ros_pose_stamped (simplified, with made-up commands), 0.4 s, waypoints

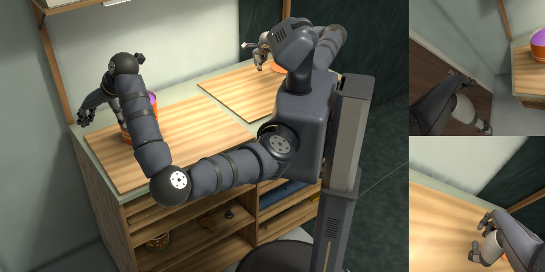R 377 -706 82, 1 -1 -100, 50 -87 1, 16, tips 17 25 106, 17 69 108, 7 43 74, -10 40 66, -21 39 59. L 519 321 405, 0 0 -100, -100 0 0, 96, tips 15 12 123, 21 -106 124, 4 -106 125, -13 -107 122, -28 -104 102. Base. Camera -138 1104 1056, 34 -73 -59, -92 -38 -6
right_pose: {position: {x: 0.3773, y: -0.7065, z: 0.0823}, orientation: {x: 0.966, y: 0.260, z: 0.002, w: 0.005}}
right_gripper: {position: 0.0157}
right_thumb: {thumb_x: 0.0170, thumb_y: 0.0253, thumb_z: 0.1064}
right_index: {index_x: 0.0173, index_y: 0.0686, index_z: 0.1078}
right_middle: {middle_x: 0.0066, middle_y: 0.0434, middle_z: 0.0740}
right_ring: {ring_x: -0.0096, ring_y: 0.0398, ring_z: 0.0657}
right_little: {little_x: -0.0212, little_y: 0.0389, little_z: 0.0594}
left_pose: {position: {x: 0.5190, y: 0.3210, z: 0.4048}, orientation: {x: 0.707, y: -0.707, z: 0.000, w: 0.000}}
left_gripper: {position: 0.0960}
left_thumb: {thumb_x: 0.0151, thumb_y: 0.0120, thumb_z: 0.1231}
left_index: {index_x: 0.0211, index_y: -0.1057, index_z: 0.1242}
left_middle: {middle_x: 0.0040, middle_y: -0.1062, middle_z: 0.1253}
left_ring: {ring_x: -0.0125, ring_y: -0.1069, ring_z: 0.1215}
left_little: {little_x: -0.0281, little_y: -0.1044, little_z: 0.1022}
base: {forward: 0.0000, left: 0.0000, turn_left: 0.000}

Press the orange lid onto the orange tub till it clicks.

right_pose: {position: {x: 0.3050, y: -0.8312, z: 0.0549}, orientation: {x: 0.987, y: 0.161, z: -0.001, w: 0.002}}
right_gripper: {position: 0.0158}
right_middle: {middle_x: 0.0066, middle_y: 0.0434, middle_z: 0.0741}
right_ring: {ring_x: -0.0096, ring_y: 0.0398, ring_z: 0.0659}
right_little: {little_x: -0.0210, little_y: 0.0389, little_z: 0.0590}
left_pose: {position: {x: 0.5188, y: 0.3210, z: 0.4050}, orientation: {x: 0.707, y: -0.707, z: 0.000, w: 0.000}}
base: {forward: 0.0001, left: 0.0000, turn_left: 0.001}
